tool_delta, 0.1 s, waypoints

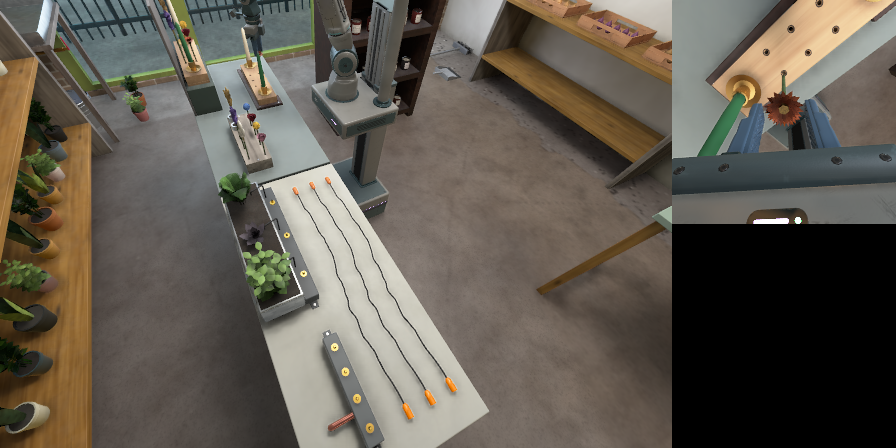R -346 667 1421, 0 100 1, 18 -1 98, 42. Base. Camera 873, 3 83 55, 100 -4 0

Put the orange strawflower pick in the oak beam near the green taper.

R499503500500501500499 B500500500
